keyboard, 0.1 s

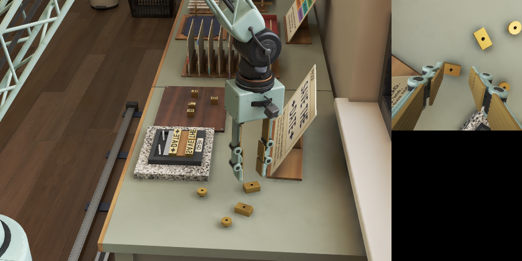R 119 853 1236, -2 100 1, -93 -1 -36, 48. Base. Camera 923, -1 51 86, 100 2 0

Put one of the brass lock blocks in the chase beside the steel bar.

> d4 s3 e1
